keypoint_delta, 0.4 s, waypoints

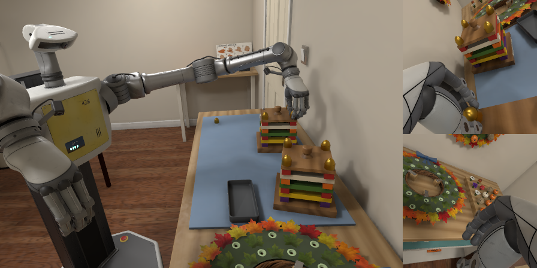R -248 298 352, 0 100 0, 79 0 -61, 30, tips 15 28 134, 25 73 135, 7 74 135, -11 74 132. L 335 387 967, 0 100 0, -20 0 98, 19, tips 16 -32 134, 25 -67 135, 7 -68 136, -11 -62 131. Base. Camera 558, -3 42 91, 100 8 0

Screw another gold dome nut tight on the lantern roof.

R500500500496499503503499498t500500500i500500500 L500499498500500506498500496t500501500i500498500m500498500r500498500 B500500500
